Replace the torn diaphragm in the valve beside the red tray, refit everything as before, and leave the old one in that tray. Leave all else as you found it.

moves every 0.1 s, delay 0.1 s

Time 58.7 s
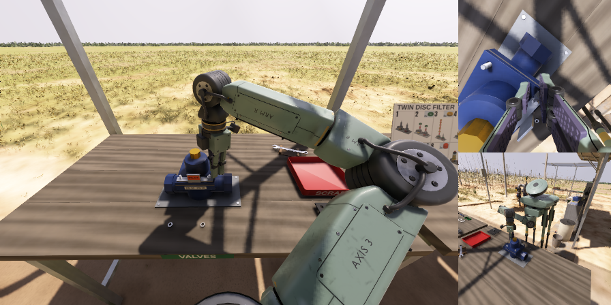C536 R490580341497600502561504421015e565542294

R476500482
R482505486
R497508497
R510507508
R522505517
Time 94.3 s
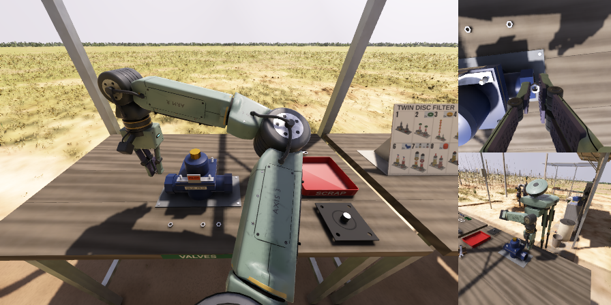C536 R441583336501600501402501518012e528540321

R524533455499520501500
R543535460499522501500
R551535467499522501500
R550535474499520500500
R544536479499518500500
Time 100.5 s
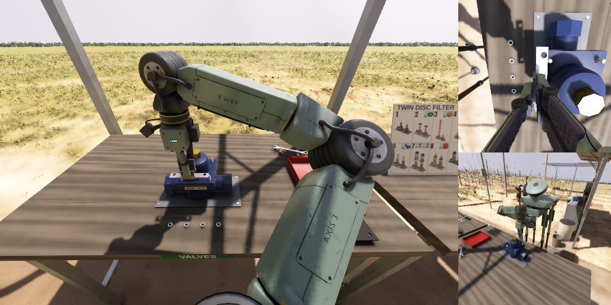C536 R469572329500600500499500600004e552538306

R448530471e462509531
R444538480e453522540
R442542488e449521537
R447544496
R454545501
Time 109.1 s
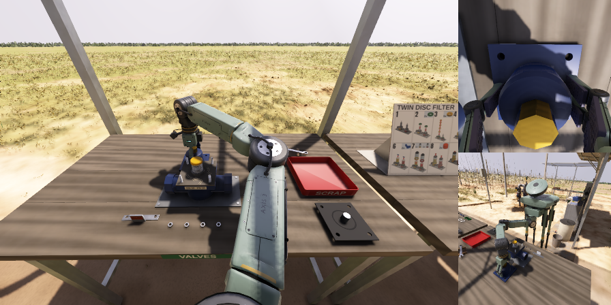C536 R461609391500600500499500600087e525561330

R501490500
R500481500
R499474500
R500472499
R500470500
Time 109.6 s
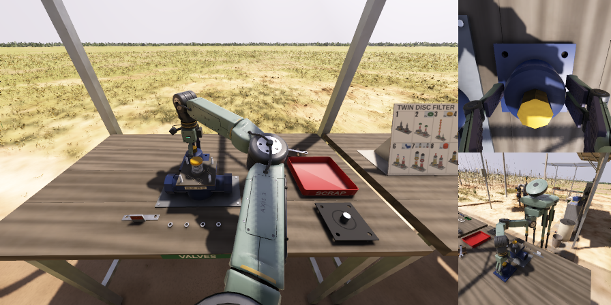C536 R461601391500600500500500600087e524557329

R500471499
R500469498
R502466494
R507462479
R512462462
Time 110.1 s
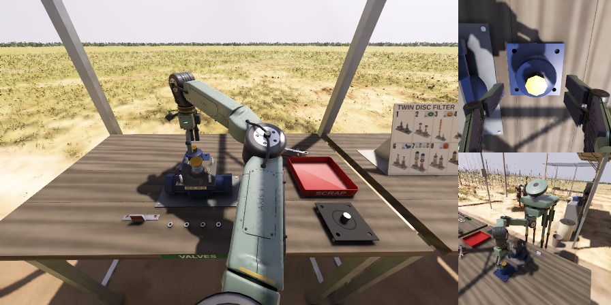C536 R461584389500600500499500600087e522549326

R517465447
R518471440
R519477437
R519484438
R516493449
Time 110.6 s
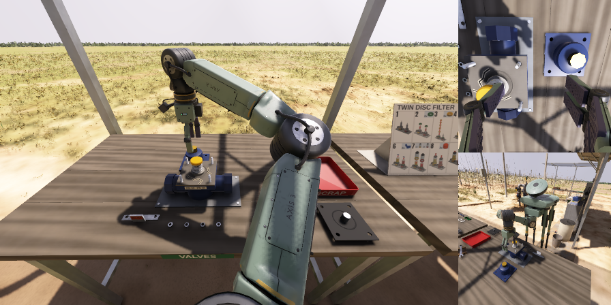C536 R470569362500600502499498600087e542540314

R511501465
R506504481
hold
hold
hold
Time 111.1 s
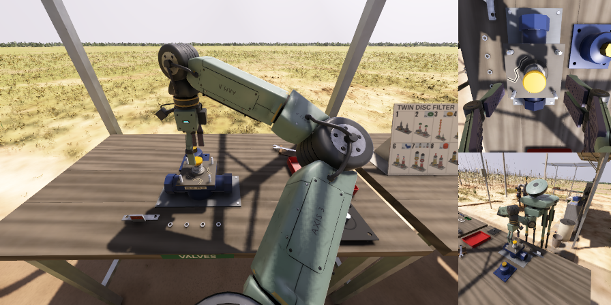C536 R474569349500600501499499600087e548540310

R500510500499500500471
R500520500
R500529500
R500532500
R500528500
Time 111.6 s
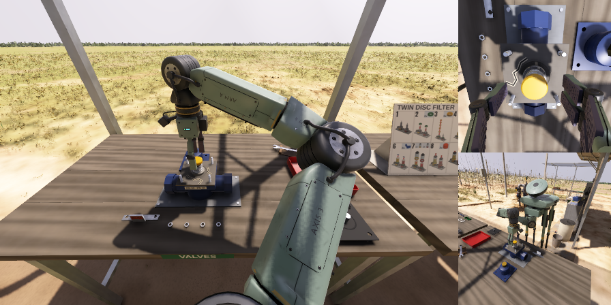C536 R474578349500600500499500600071e551545311

R500523500
R500512500
R500505500
hold
hold
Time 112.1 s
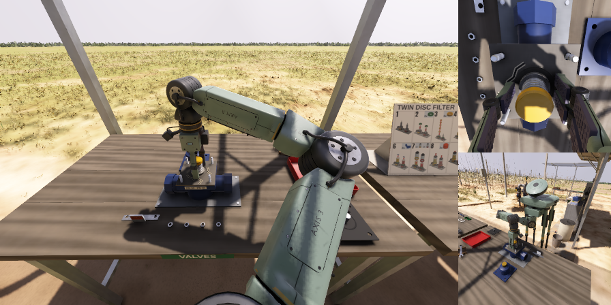C536 R474585349500600500499500600058e552548311

R500500500500500500480
hold
hold
hold
hold
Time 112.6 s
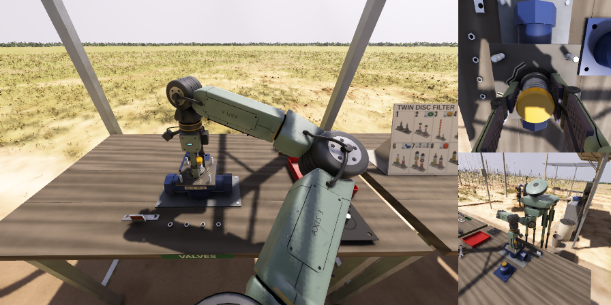C536 R474585349500600500499500600044e552548311

hold
R500494500500500500492
R500484500
R499475504
R499472511
R499478526
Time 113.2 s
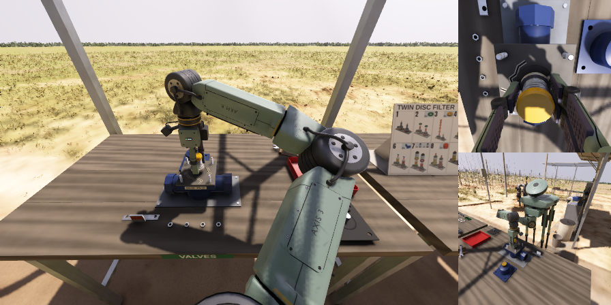C536 R474579350500600500499500600044e549544311

R501489545
R508504556
R520519556
R530534549
R536547540
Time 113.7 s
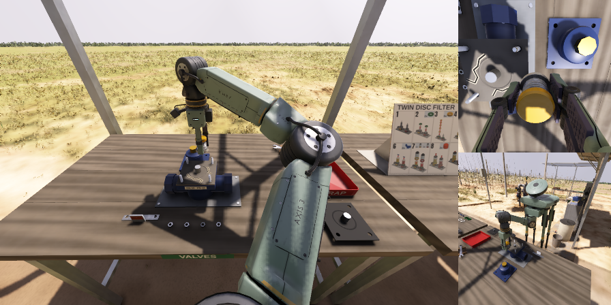C536 R479579373500600499499501600044e543549318

R533556528
R525559517
R515554509
R506541503
R501525500
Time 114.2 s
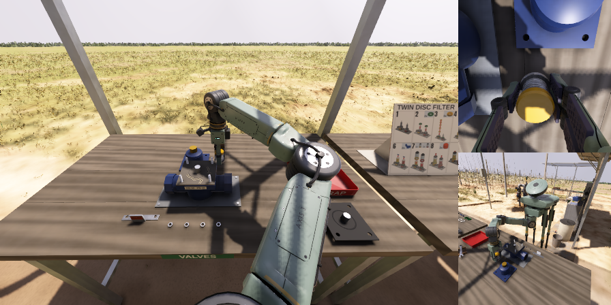C536 R491606384500600499499501600044e550562318

R500510500
R500502500
hold
hold
R500500500500500500511
hold
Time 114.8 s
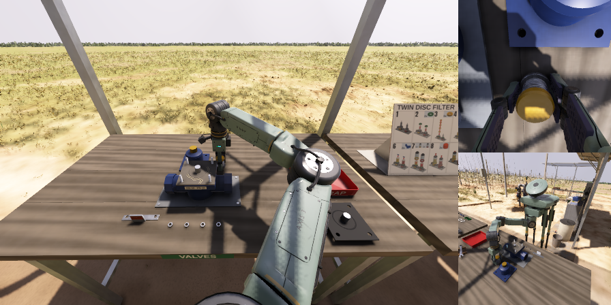C536 R491610384500600500499500600044e551563318

hold
hold
hold
hold
R500495500
R500485500
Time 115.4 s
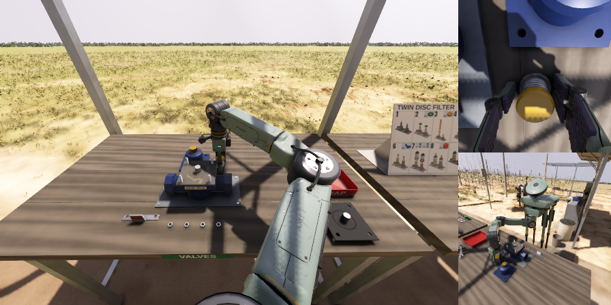C536 R491610384500600500499500600055e551564318

R500476500
R500473500
R499470499
R497465498
R490461493
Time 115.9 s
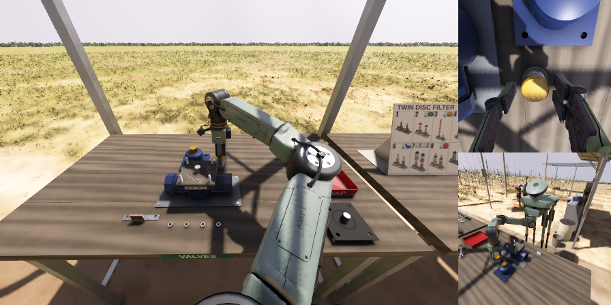C536 R491597384500600500499500600055e548556318

R478458485
R467461473
R461468460
R468479450
R479488442
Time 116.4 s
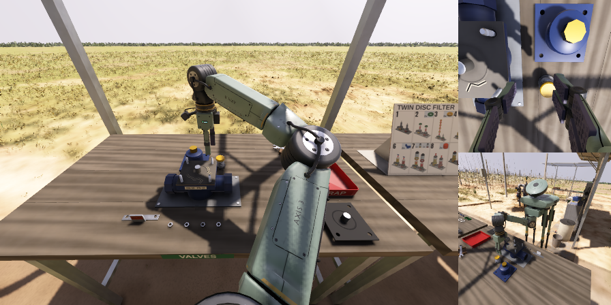C536 R477579371500600500499500600055e543546316

R491494444
R499499456
R501501471
R501501487
hold
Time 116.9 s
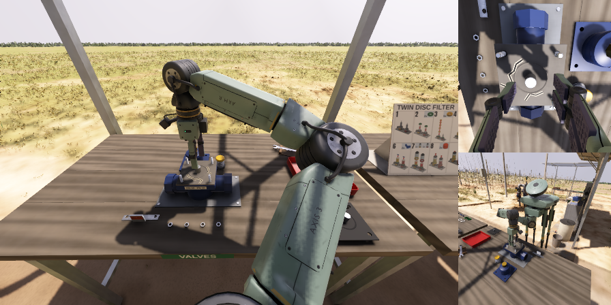C536 R473576349500600501499499600055e550543310

hold
hold
R500509500500500500479
R500517501
R501522501
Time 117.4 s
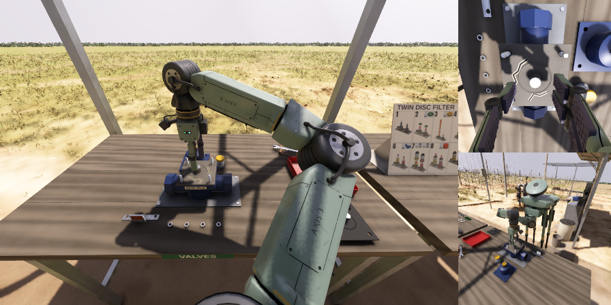C536 R474577349500600500499500600055e550544311

R500519501
R500512500
hold
hold
hold
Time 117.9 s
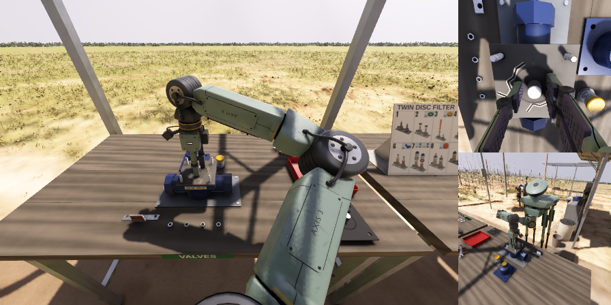C536 R474585349500600500499500600034e552547311

R500500500500501500466
hold
R500500500500500500500
hold
R500500500
hold
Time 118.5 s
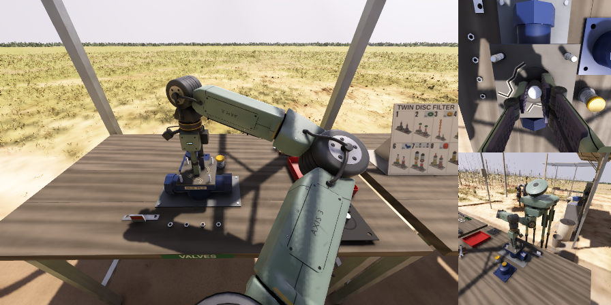C536 R474585349500600500500500600019e552547311

R500494500
R500484500
R501475500
R504471501
R516472503
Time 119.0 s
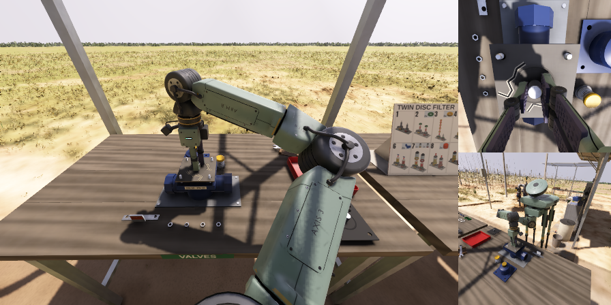C536 R474578349500600500500500600019e551544310

R535478506
R552487508
R564495509e533503470
R571501510e534503466
R574505511e532506466
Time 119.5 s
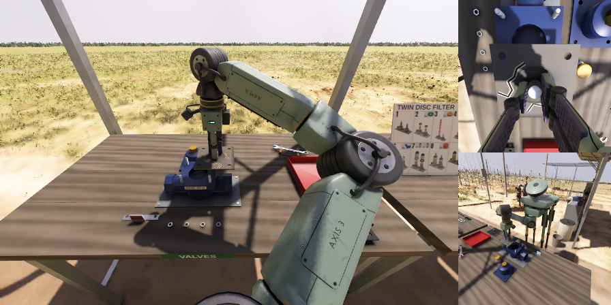C536 R497571353500600500500500600019e563544298

R572508511e526502466
R570510511e522502468
R572510511e520508473
R573512511e516503474
R572514511e512501477
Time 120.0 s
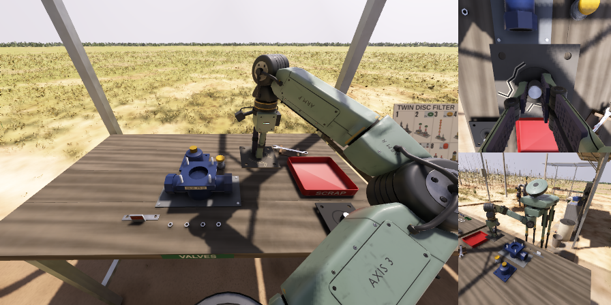C536 R534575358499600500500500600019e575547283

R570514510e510505484
R571515511
R569516511
R569518511
R569519511
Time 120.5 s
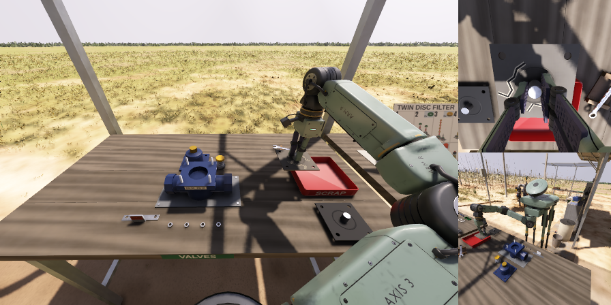C536 R570583363499600500500500600019e579552279

R560520510
R546519508
R529514506
R513507503
hold
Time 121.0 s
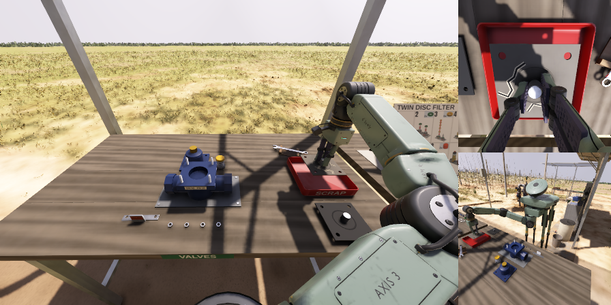C536 R595592367500600500500500600019e579557282

hold
R499499501
R499503501
R499509501
R499517500
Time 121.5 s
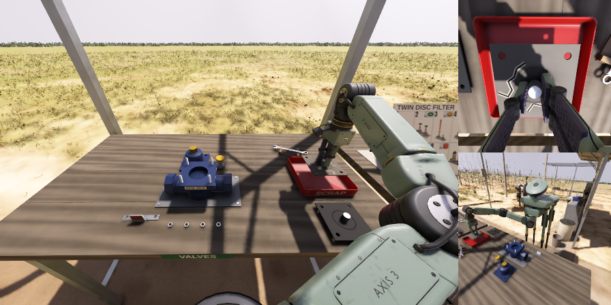C536 R594593367500600500500500600019e580557281

R500524500
R500524500
R500520500
R499512500
R500505500
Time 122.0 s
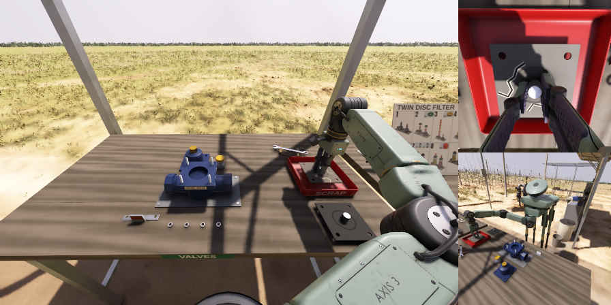C536 R594604367500600500500500600019e582563280

R500501500
hold
hold
R500500500500500500515
hold
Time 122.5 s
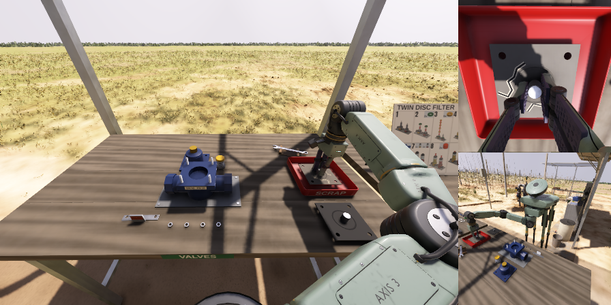C536 R594604367500600500500500600019e582563280

hold
hold
hold
hold
R500495500
R500485500
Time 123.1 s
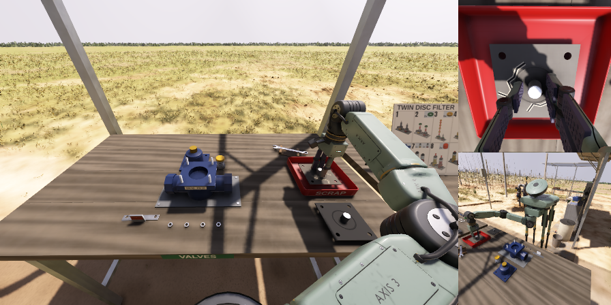C536 R594604367500600500500500600034e582563280

R499477495
R499474487
R498479472e506483472
R497486453e511482451
R496494438e513488436
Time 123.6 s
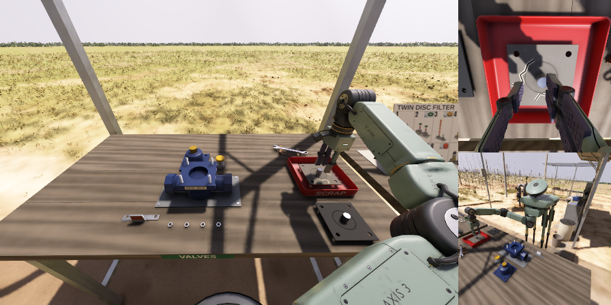C536 R594594359501600500500500600034e583555269

R495500431
R494505431
R494508434
R495508443
R497508455e496502455
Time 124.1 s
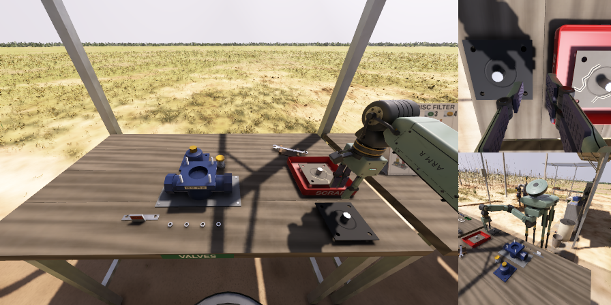C536 R591594329501600501500499600034e587555241

R498505471e495496472
R499503487e497496488
R499501497
hold
hold
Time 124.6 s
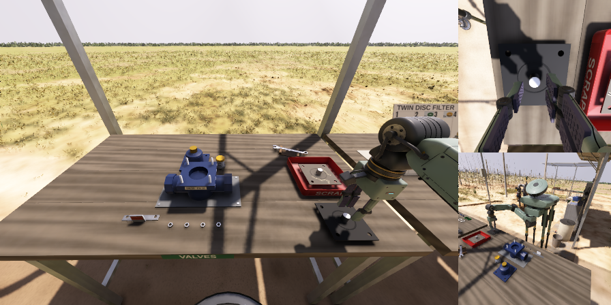C536 R590597316500600500500500600034e585555228

R500508500
R500517500
R501522500
R500519501
R500512500
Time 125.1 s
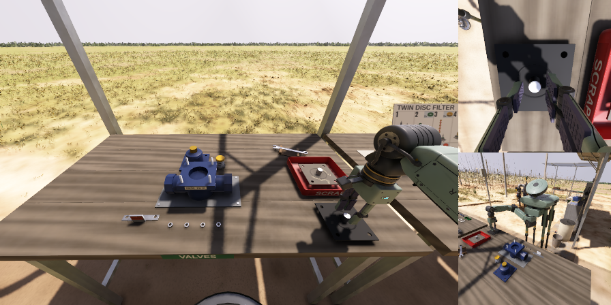C536 R590602316500600500500500600034e586558227

R500505500
hold
hold
R500500500500500500466
hold
hold
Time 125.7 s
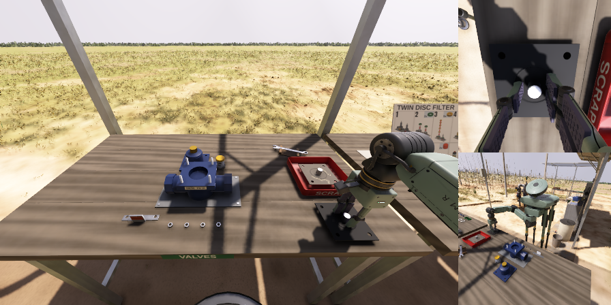C536 R590605316500600500500500600030e586559227

hold
hold
hold
R499494501
R497484501
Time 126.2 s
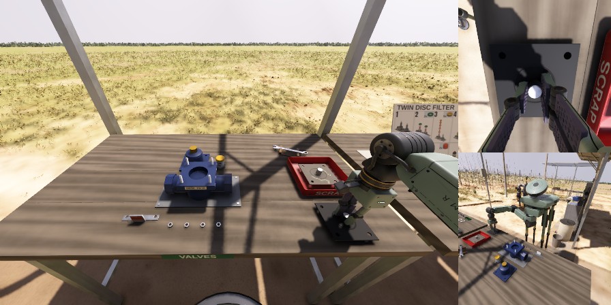C536 R590605316500600500500500600019e586559227

R489473503
R475467507
R459466512
R447469515
R441472516
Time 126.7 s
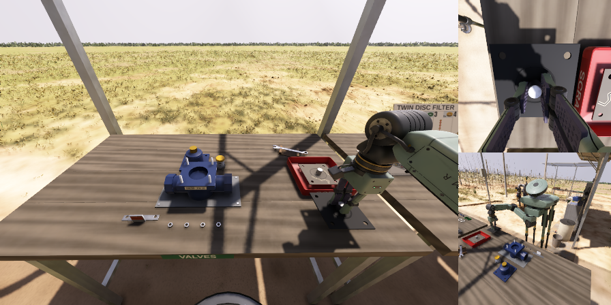C536 R578591320501600500500500600019e584550233

R439476517
R437478518e497489536
R435480518e499498545
R437483518e499504551
R436484518e493496551
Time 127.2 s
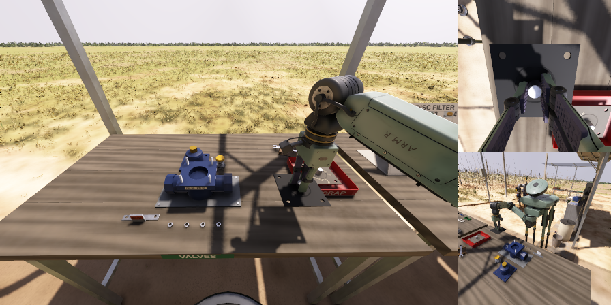C536 R546579328501600500500500600019e582544253

R437485518e487491551
R436486518e480485549
R435488518e474480546
R435489518e471484548
R434490519e469492553
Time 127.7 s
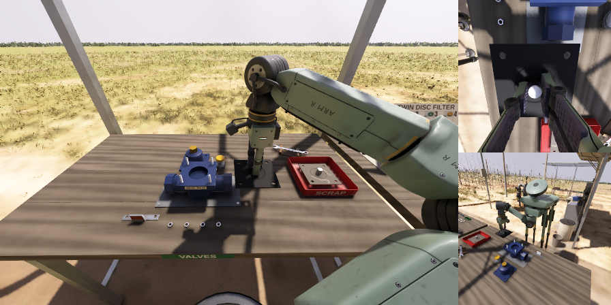C536 R514572338501600499500501600019e571536278

R435494518e467500555
R437498518e464503553
R439502518
R449508515
R463514510e477505524
